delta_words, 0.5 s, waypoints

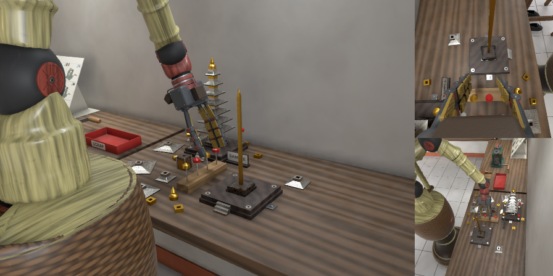R -14 395 988, 33 91 -24, -62 2 -78, 64. Base. Camera 514, -2 35 94, 100 5 0

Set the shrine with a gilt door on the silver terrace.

R left 70 down 19 away 97 cw 1 close 16 B501500500
